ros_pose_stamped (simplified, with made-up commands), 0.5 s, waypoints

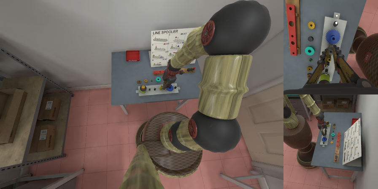R 417 -20 78, 0 0 -100, -96 -27 0, 16. Camera 31 189 900, 36 -2 -93, -4 -100 0
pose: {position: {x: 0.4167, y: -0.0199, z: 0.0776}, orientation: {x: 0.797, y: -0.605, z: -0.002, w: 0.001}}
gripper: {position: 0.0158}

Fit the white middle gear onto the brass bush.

pose: {position: {x: 0.4167, y: -0.0197, z: 0.0702}, orientation: {x: 0.796, y: -0.605, z: -0.001, w: 0.001}}
gripper: {position: 0.0098}
